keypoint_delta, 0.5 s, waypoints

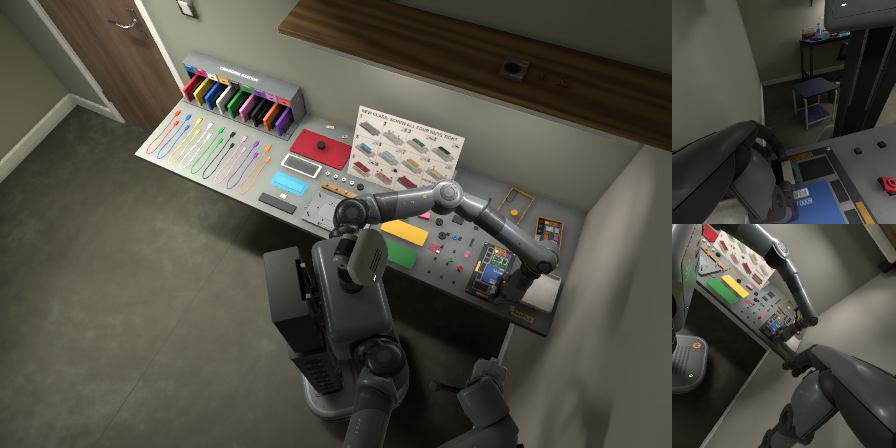R 235 1124 159, 1 97 -24, 50 21 84, 96, tips 17 -13 122, 29 106 123, 6 107 125, -18 107 121. L 408 1474 517, -37 90 22, 34 -9 94, 14, tips 17 -25 108, 26 -67 109, 6 -44 70, -13 -41 62. Base. Camera 2304, -7 88 47, 100 8 0

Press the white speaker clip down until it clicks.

R500500500t500500500i500500500r500500500 L500507500495501487504498514t500493498i499508496m500500498r500499499 B500500500
